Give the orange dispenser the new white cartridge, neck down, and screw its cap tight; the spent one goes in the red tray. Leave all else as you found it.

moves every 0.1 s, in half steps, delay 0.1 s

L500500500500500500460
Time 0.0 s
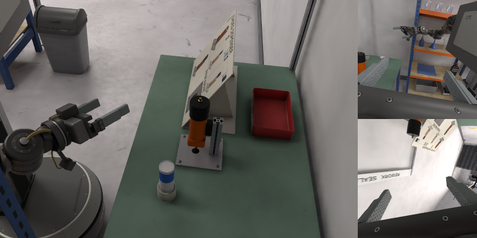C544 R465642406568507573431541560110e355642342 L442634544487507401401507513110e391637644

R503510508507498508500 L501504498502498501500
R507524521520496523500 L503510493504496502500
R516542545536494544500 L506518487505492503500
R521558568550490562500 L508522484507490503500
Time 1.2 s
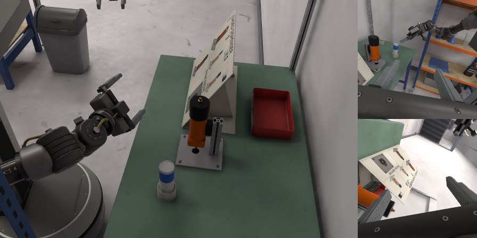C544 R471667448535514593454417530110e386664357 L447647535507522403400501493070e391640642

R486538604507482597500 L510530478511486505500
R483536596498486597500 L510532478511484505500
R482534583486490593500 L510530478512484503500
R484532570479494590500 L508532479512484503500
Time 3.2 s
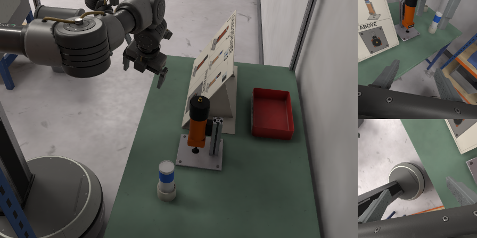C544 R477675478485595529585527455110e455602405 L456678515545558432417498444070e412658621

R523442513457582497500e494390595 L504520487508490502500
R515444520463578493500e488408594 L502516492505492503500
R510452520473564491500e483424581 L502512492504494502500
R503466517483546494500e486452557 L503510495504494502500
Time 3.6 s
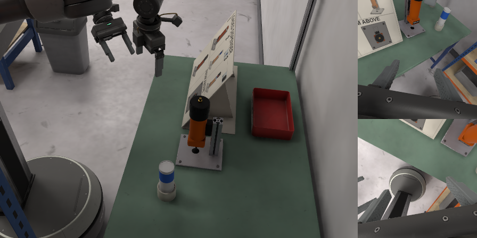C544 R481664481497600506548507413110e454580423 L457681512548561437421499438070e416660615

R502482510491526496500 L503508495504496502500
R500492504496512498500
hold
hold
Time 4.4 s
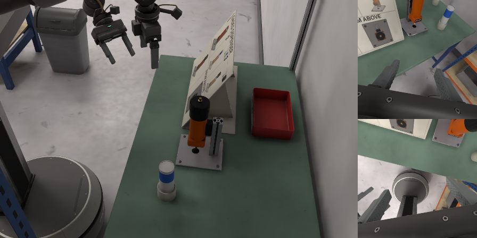C544 R481660483500600500533500406110e452574431 L457683512549563440423500437070e419660613

B516500489
B531499479
R511506496 L509504495 B544499469
B553498463
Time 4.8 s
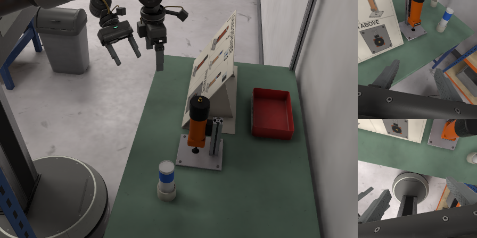C544 R488660478500600500529500404110e457574428 L465682507547563437420500440070e429660610

B559498460
R499500497 L501500498 B559498459
B554498463
B546498468
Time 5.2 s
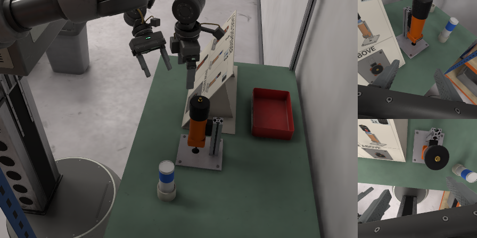C544 R511661459499600500518500402110e472574414 L492683491538563433413499450070e465660599

B533499478
B517500489
R493494505 L491496505
hold
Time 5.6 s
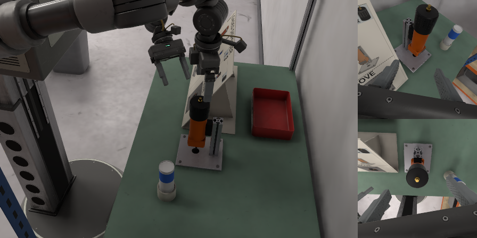C544 R522661449499600501512501401110e481574405 L504683482534563431411499455070e487660589

R491494505
hold
R506504496500500500500
hold
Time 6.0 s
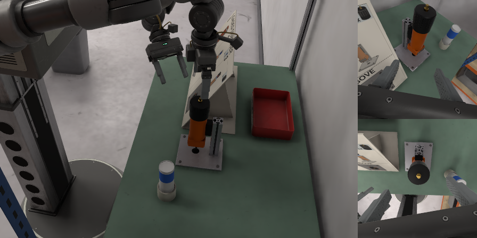C544 R520660450500600500512500401110e481574405 L502683483535563431411500455070e487660590

hold
hold
hold
hold
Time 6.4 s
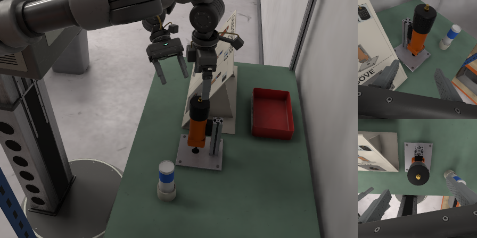C544 R520660450500600500512500401110e481574405 L502683483535563430411500455070e487660590

R501506498500502500470
R501524498500506500500
R499546497500512500500
R500568496500516500500
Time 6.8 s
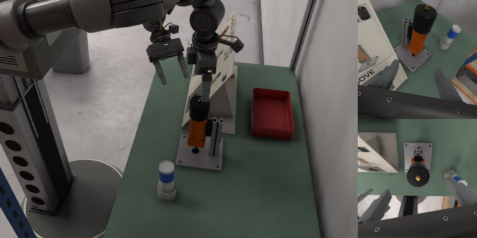C544 R520663450500600500510500400102e481575405 L502683482535563431411500455070e487660590

R500578496500518500500
R500576496500514500500
R501566498500510500500
R500550500500506500500
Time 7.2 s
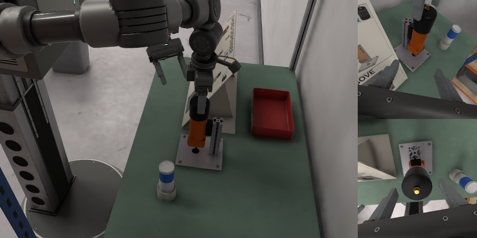C544 R520678449500600500499500400080e484586404 L503683482535563431411500455070e487660590

R499536502e505520504
R499520502
hold
hold
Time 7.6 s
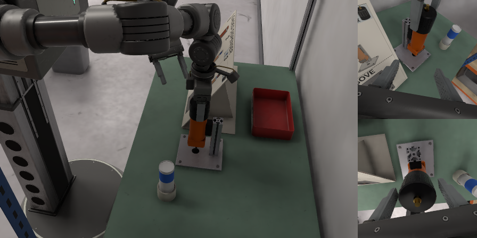C544 R520684449500600500497500400080e485591405 L503683482535563431411500455070e487660590

hold
R498500499500502500460
R498500499500502500460
R500500500500500500460
R500500500500500500460
R500500500500500500460
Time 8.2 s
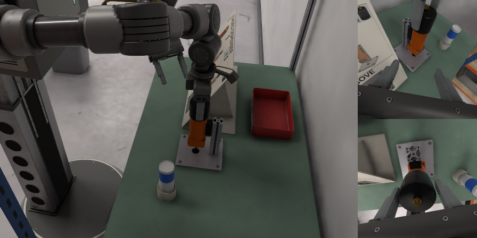C544 R520684449500600500497500400060e485591405 L502683482535563430411500455070e487660590

R501500498500500500490
R501500498500492500490
R501500498500480500490
R500498500500452500500
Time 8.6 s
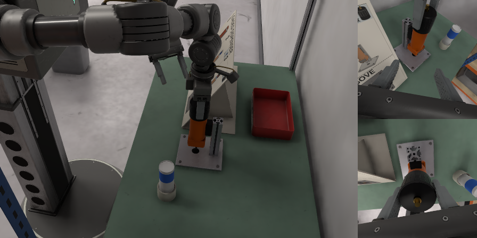C544 R520684449500600500499500400059e485591405 L502683483535563430411500455070e487660590

R498498499500416500500
R498498499500388500500e497470512
R498498499500378500500
R498498499500378500500
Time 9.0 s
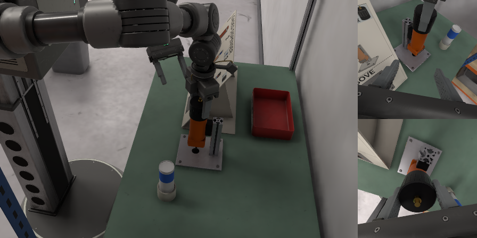C544 R520684449500600500555500416059e485588406 L503683482535563430411500455070e487660590

R498498499500380500500e494468517
R498498499500378500500
R498498499500380500500e496480509
R498498499500380500500e499494502
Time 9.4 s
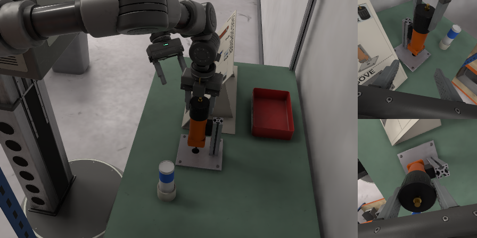C544 R520684449500600500599500483059e484582410 L502683483535563431411500455070e487660590

R498498499500378500500e500498500
R498498499500378500500e500500500
R498498499500378500500
R498498499500380500500e500500500
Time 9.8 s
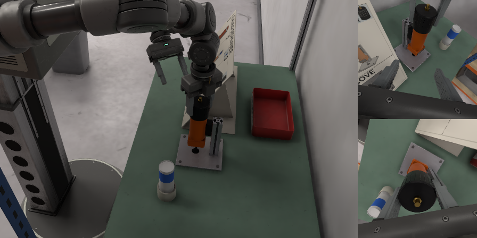C544 R520684449500600500579500561059e484581410 L503683482535563431411500455070e487660590

R498498499500380500500e501502498
R498498499500378500500e501502498
R498498499500378500500e500500500
R498498499500380500500e501502498
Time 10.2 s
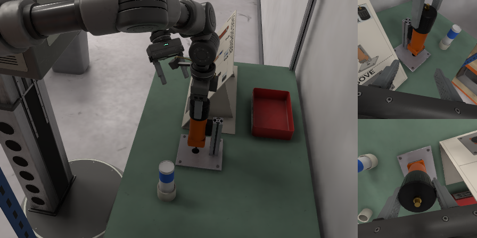C544 R520684449500600500509500600059e484581410 L503683482535563430411500455070e487660590

R498498499500380500500e500500500
R498498499500378500500e500500500
R498498499500378500500e499498502
R498498499500378500500e502504501
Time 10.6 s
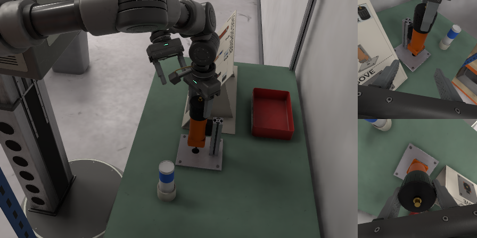C544 R520684449500600500433500574059e484581410 L503683482535563431411500455070e487660590

R498498499500378500500e500500500
R498498499500378500500e501500503
R498498499500378500500e501500503
R498498499500378500500
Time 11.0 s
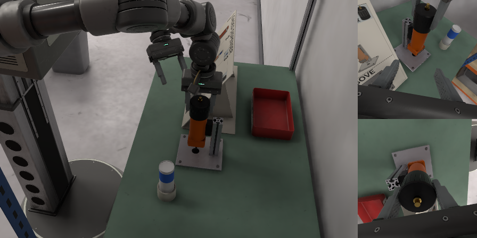C544 R520684449500600501400500501059e484581410 L503683482535563430411500455070e487660590

R498498499500380500500
R498498499500392500500
R498498499500414500500
R498498499500446500500
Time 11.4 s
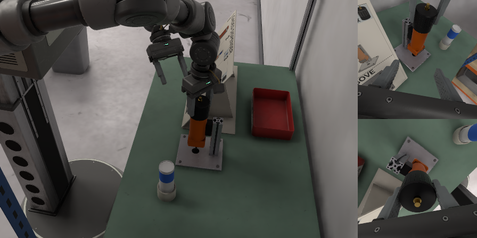C544 R520684449500600500428500431059e483578412 L503683483535563430411500455070e487660590

R498500499500474500500
hold
hold
hold
